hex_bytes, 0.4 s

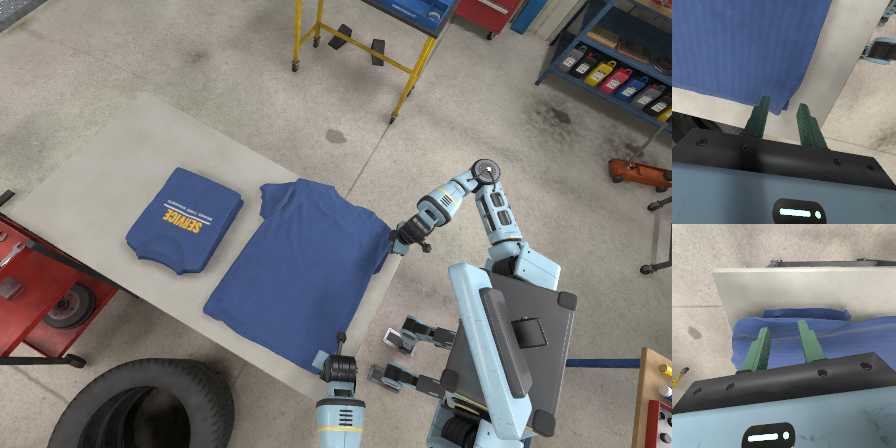R 396 1156 406, -6 100 4, -27 3 -96, 38. L 145 1156 -8, -7 100 5, 89 9 -46, 38. Base. Camera 2043, 14 91 38, 99 -15 0

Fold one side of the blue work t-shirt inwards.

85F81C8D07E58E6A7BA847C182B8E07257FD7FFA89800800800
